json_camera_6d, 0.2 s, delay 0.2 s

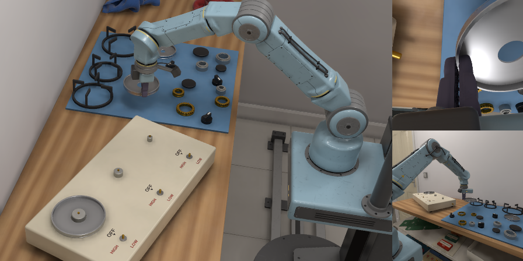R -159 -119 1928, -11 76 64, -24 -65 73, 2. Base. Camera 1252, 9 -76 -64
{"arm": {"position": [-0.159, -0.119, 1.928], "rotation": [-0.966, 0.072, -0.249, -0.236, -0.646, 0.726], "gripper": 0.002}, "base": [0.000, 0.000, 0.000]}

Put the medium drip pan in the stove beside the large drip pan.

{"arm": {"position": [-0.171, -0.074, 1.837], "rotation": [-0.966, 0.072, -0.249, -0.235, -0.647, 0.726], "gripper": 0.000}, "base": [0.000, 0.000, 0.000]}
